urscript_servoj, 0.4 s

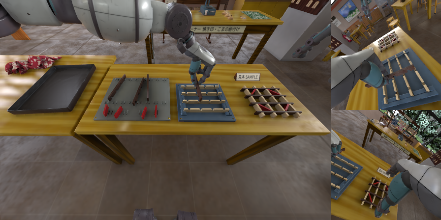R joints 125 90 -64 125 -97 80 -145, 592 -447 240, 0 0 -100, 100 0 0, 119, tips 21 -14 152, 30 130 154, 6 130 155. L joints 141 27 -105 104 106 -43 -8, 677 -125 99, 0 1 -100, -18 98 1, 0, tips 21 -47 153, 24 -71 155, 9 -55 81. Torso joints 286. Base. Head 3 52. Camera 251 4 420, 61 3 -79, 4 -100 0
servoj([2.1802, 1.5728, -1.1177, 2.1784, -1.6909, 1.3980, -2.5253]) # right
rq_move(0) # right
set_thumb([0.021, -0.014, 0.152]) # right
set_index([0.030, 0.130, 0.154]) # right
set_middle([0.006, 0.130, 0.155]) # right
servoj([2.4654, 0.4768, -1.8251, 1.8209, 1.8547, -0.7548, -0.1407]) # left
rq_move(255) # left
set_thumb([0.021, -0.047, 0.153]) # left
set_index([0.024, -0.071, 0.155]) # left
set_middle([0.009, -0.055, 0.081]) # left
set_torso([0.286])
set_base([0.000, 0.000, 0.0000])
set_head([0.0448, 0.9094])

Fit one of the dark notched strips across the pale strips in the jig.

servoj([2.1791, 1.5729, -1.1189, 2.1783, -1.6913, 1.3954, -2.5250]) # right
servoj([2.4651, 0.2797, -1.8375, 1.7415, 1.7797, -0.7041, 0.0133]) # left
set_thumb([0.022, -0.054, 0.152]) # left
set_index([0.025, -0.065, 0.153]) # left
set_base([0.000, 0.000, -0.0001])
